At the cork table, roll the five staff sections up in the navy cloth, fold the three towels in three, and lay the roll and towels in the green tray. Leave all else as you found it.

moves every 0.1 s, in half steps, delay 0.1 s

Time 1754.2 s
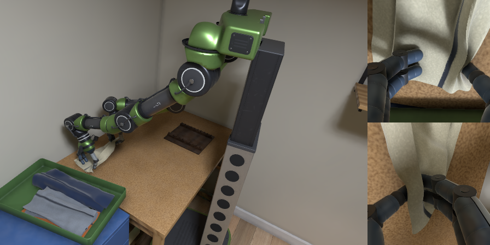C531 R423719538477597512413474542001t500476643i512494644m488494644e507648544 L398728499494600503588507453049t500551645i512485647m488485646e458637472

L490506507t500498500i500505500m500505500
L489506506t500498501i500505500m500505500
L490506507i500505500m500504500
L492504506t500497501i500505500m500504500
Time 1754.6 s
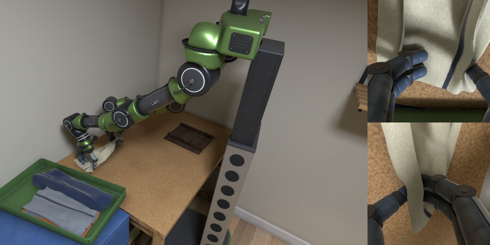C531 R423719538477597512413474542001t500476643i512494644m488494644e507648544 L397728500494600503588507453048t500557644i512491647m488492646e455633474

Lt500497501i500505500m500504500
Li500505500m500504501
Lt500496501i500505500m500504501
Lt500496501i500502500m500502500
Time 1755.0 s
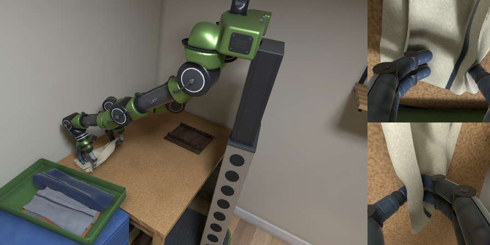C531 R423719538477597512413474542001t500476643i512494644m488494644e507648544 L395728500493600504588508453045t500560644i512497647m488497647e453631475

Lt500486502i500506497m500505497
Lt500475501i500512493m500511494
Lt500468499i500516490m500515491
L497506503t500471498i500513493
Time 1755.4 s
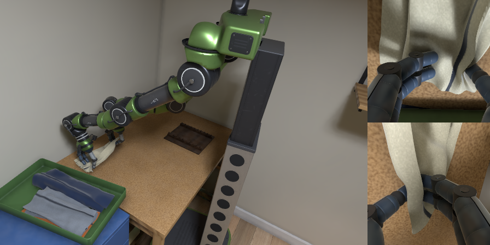C531 R424719538477597512413474542001t500476643i512494644m488494644e507648544 L396728500494600503588507453029t500551645i512506642m488505643e453631475

Lt500477497i500508497m500509497
Lt500483496
Lt500486497i500502500m500503500
Lt500486497
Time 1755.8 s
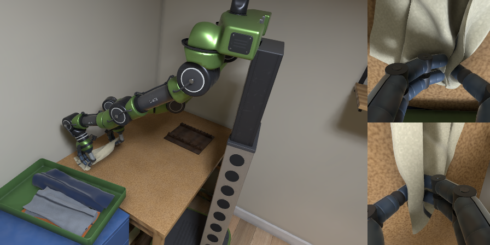C531 R423719538477597512413474542001t500476643i512494644m488494644e507648544 L395729500493600504588508453000t500531644i512514639m488514639e453630475

hold
hold
hold
L503500500501500504500
L503496500503500506500
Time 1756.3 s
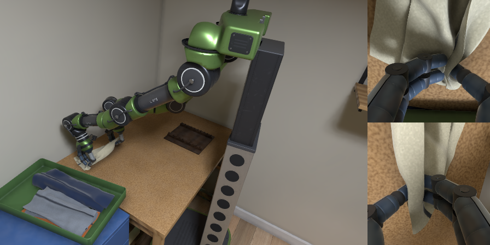C531 R423719538477597512413474542001t500476643i512494644m488494644e507648544 L395729500493600504588508453000t500530644i512514639m488514639e453630475

L504488499506500511500t500487497m500503498
L506478497509500514500
L510468496509500517500t500487497
L511460497510500518500
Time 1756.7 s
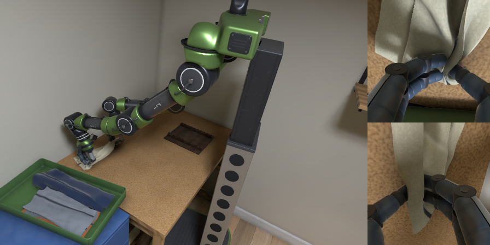C531 R423719538477597512413474542001t500476643i512494644m488494644e507648544 L395727500487599507587515454000t500529644i512513640m488512640e460639471

L511462497510500521500t500488496
L511466497510500521500
L508474497507500516500
L506482497506500511500
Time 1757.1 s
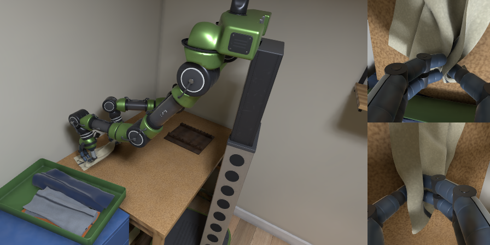C531 R423719538477597512413474542001t500476643i512494644m488494644e507648544 L396721500476596513585527455000t500528644i512513640m488512640e472649466

L503490500
L503496500i500504498
hold
hold
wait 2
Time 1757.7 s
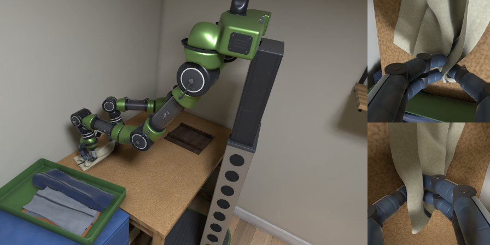C531 R423719538477597512413474542001t500476643i512494644m488494644e507648544 L396719500472595514584531455000t500528644i512512640m488512640e476652464

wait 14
R501494501500500503500 L501494501501500501500
R500488503501500504500 L499488501503500506500
R499478504503500508500 L497478503504500510500
R496466504507500513500 L496466504507500513500
R496456504509500517500 L496456504507500516500
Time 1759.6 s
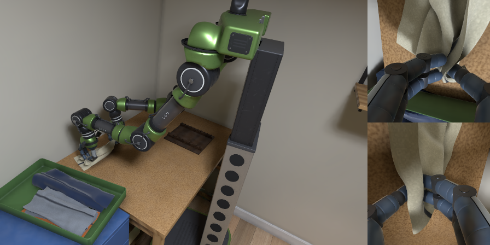C531 R423717539475596512414472542001t500476643i512494644m488494644e508649544 L396717500470594516583534456000t500528644i512512640m488512640e477653463

R496450504510500518500 L496450504510500518500
R497446503510500521500 L496446504510500518500
R500444503510500521500 L497446503511500520500
R501444501511500523500 L499442501509500520500
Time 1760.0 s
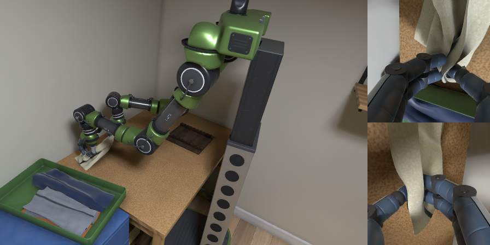C531 R421708539463591518418459540001t500476643i512494644m488495644e515653543 L394708501460589521579545458000t500528643i512512640m488511641e482656461

R503444500511502523500 L503444497509500520500
R504442499511502523500 L504440496510500518500
R506442500510502521500 L506442494510500518500
R506440500510502521500 L506440494510500518500
